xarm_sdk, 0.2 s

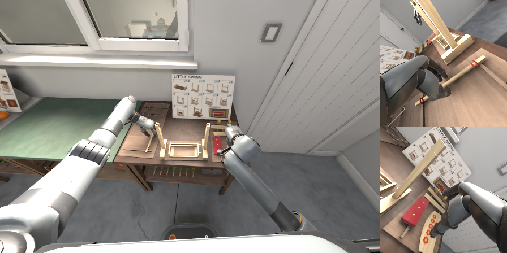R 505 -213 893, 26 -17 -95, 96 3 26, 94, tips 17 -8 123, 29 102 125, 6 102 125, -13 40 66. L 634 218 790, -1 -8 -100, 14 99 -8, 26, tips 17 -26 123, 25 -67 125, 6 -69 124, -13 -40 67. Base. Camera 130 -3 1416, 67 -3 -74, -4 -100 0
right.set_servo_cartesian([504.9, -213.5, 893.4, 164.6, 9.8, 89.3])
right.set_gripper_position(829)
right.move_thumb(16.7, -8.5, 123.2)
right.move_index(28.6, 101.7, 125.0)
right.move_middle(5.6, 101.6, 124.7)
right.move_ring(-13.1, 40.2, 66.5)
left.set_servo_cartesian([634.1, 218.4, 790.3, -175.4, 0.2, 172.2])
left.set_gripper_position(228)
left.move_thumb(16.8, -25.8, 123.4)
left.move_index(25.4, -67.5, 124.7)
left.move_middle(5.6, -68.5, 124.2)
left.move_ring(-13.1, -40.1, 66.7)
base.move(0.0, 0.0, 0.0)

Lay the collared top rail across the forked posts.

right.set_servo_cartesian([504.8, -213.5, 893.5, 164.6, 9.8, 89.4])
right.set_gripper_position(827)
right.move_thumb(16.8, -8.7, 123.8)
right.move_index(28.1, 100.8, 125.0)
right.move_middle(5.6, 101.8, 124.7)
right.move_ring(-13.3, 40.5, 66.9)
left.set_servo_cartesian([634.7, 217.8, 785.0, -175.5, 0.4, 172.2])
left.set_gripper_position(207)
left.move_thumb(16.8, -27.9, 123.4)
left.move_index(25.5, -66.5, 124.8)
left.move_middle(5.6, -68.3, 124.2)
left.move_ring(-13.2, -40.1, 66.8)
